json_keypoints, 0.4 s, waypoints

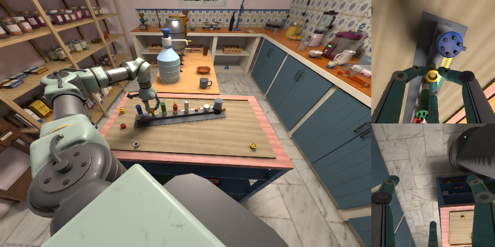R 396 -381 268, 0 0 -100, 0 100 0, 142, tips 0 -82 147, 71 41 147, -71 41 147. L 403 563 98, 0 1 -100, -7 100 1, 24, tips 0 19 147, 17 -10 146, -18 -10 146. Base. Head 39 46. Camera 87 51 573, 54 43 -73, 62 -78 0
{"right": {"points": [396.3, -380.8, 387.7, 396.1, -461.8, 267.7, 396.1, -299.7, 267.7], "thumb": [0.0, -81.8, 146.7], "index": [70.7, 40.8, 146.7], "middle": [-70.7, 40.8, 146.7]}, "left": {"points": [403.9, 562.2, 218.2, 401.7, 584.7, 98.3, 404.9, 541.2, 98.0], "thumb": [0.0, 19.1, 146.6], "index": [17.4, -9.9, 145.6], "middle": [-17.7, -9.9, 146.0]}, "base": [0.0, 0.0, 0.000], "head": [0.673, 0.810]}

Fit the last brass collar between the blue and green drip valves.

{"right": {"points": [396.7, -381.1, 387.6, 396.3, -462.0, 267.5, 396.3, -299.9, 267.8]}, "left": {"points": [404.0, 562.1, 182.4, 402.5, 577.0, 62.5, 404.6, 548.6, 62.3], "thumb": [0.0, 11.8, 143.8], "index": [7.4, -5.8, 140.8], "middle": [-6.6, -3.4, 140.9]}, "base": [0.0, 0.1, 0.000]}
